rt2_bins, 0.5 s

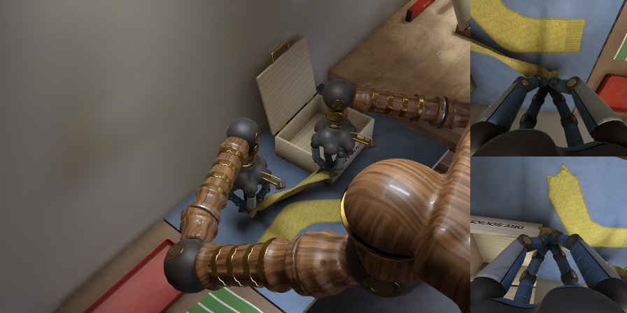R 540 -262 121, 1 0 -100, 53 85 1, 2, tips 0 -10 180, 13 1 180, 2 11 180, -13 2 180. L 633 1 121, 1 0 -100, -82 58 -1, 4, tips 0 12 180, 14 0 180, 1 -12 180, -12 0 179. Base. Camera -127 717 1471, 50 -45 -74, -72 -69 -7

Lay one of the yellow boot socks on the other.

0 125 126 127 128 129 129 255 128 128 128 128 128 128 128 128 128 128 128 128 125 126 128 129 129 129 255 128 128 128 128 128 128 128 128 128 128 128 128 128 128 128
